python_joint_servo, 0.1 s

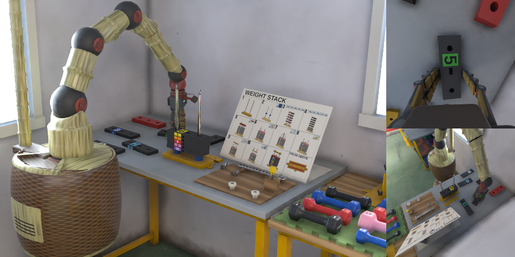R joints -2 27 32 78 2 37 -108, 688 28 745, 10 3 -100, 95 30 10, 70. Torso joints 91. Base. Camera -1257 -1561 1562, 75 58 -30, 62 -79 1
arm.servo_j([-0.032, 0.476, 0.554, 1.367, 0.038, 0.643, -1.879])
arm.gripper.move(0.070)
torso.move(0.091)
base.move(0.000, 0.000, 0.000)

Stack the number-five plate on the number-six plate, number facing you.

arm.servo_j([-0.033, 0.478, 0.552, 1.364, 0.036, 0.646, -1.876])
arm.gripper.move(0.030)
